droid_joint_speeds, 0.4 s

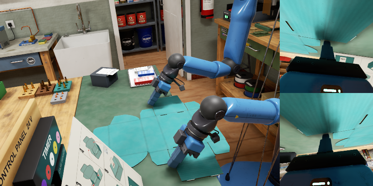R joints -4 4 111 -9 -81 14, 572 -217 922, 57 -12 -81, 20 98 0, 0. L joints -1 17 94 6 -76 -10, 657 178 922, 56 -12 -82, 21 98 0, 0. Torso joints 696. Base. Camera 893 715 1493, -25 -85 -46, -94 33 -11

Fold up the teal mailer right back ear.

[0.25, 0.42, -0.17, 0.54, -0.71, 0.57, 0.99, -0.17, -0.20, 0.60, -0.11, -0.41, 0.19, 0.56, 0.000, -0.001, 0.000, 0.000]
